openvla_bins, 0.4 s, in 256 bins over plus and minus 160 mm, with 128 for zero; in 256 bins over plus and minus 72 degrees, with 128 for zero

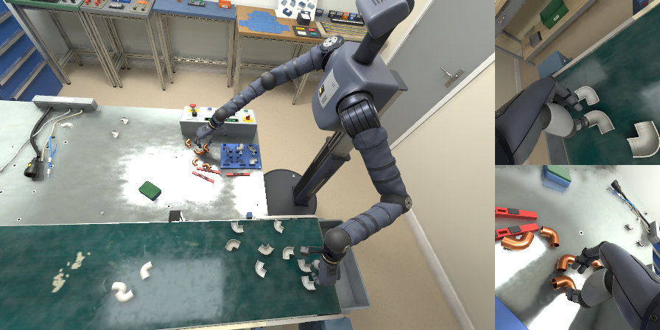R -251 -119 1207, -13 55 83, -93 23 -29, 34, tips 15 22 125, 24 71 125, 7 71 125, -10 40 66, -21 39 60. L 248 399 776, -14 35 93, -13 -93 33, 5, tips 15 -32 125, 16 -61 126, 6 -44 74, -10 -40 66, -22 -39 59. Base. Camera 1011, 13 -55 -83

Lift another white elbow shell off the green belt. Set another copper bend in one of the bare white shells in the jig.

125 139 144 128 128 128 90 128 128 128 128 128 128 128 128 128 128 128 128 128 128 128 125 139 144 128 128 128 13 128 128 128 128 128 128 128 128 128 128 128 128 128 128 128 128 128 128
